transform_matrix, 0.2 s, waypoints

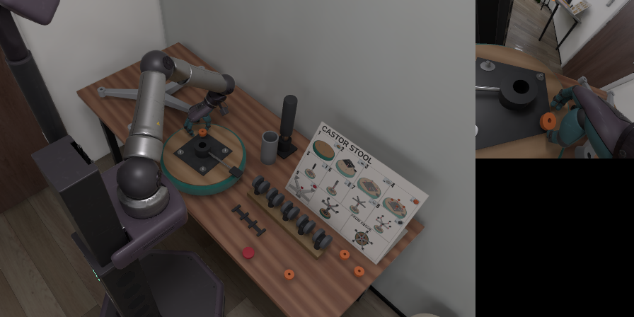R 462 275 91, 0 0 -100, -89 45 0, 45, tips 7 16 124, 24 76 125, 6 76 125, -10 40 66, -22 39 59. Base. Camera -192 -673 1307, 43 47 -77, 74 -67 1
matrix: -0.453 -0.892 0.001 0.462 -0.892 0.453 0.003 0.275 -0.003 0.000 -1.000 0.091; gripper: 0.045; thumb: 0.007 0.016 0.124; index: 0.024 0.076 0.125; middle: 0.006 0.076 0.125; ring: -0.010 0.040 0.066; little: -0.022 0.039 0.059
base: 0.000 0.000 0.000

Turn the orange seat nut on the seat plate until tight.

matrix: -0.452 -0.892 0.004 0.431 -0.892 0.452 -0.002 0.270 0.000 -0.004 -1.000 0.091; gripper: 0.038; thumb: 0.015 0.015 0.124; index: 0.024 0.078 0.125; ring: -0.010 0.040 0.065; little: -0.021 0.039 0.059
base: 0.000 0.000 0.001
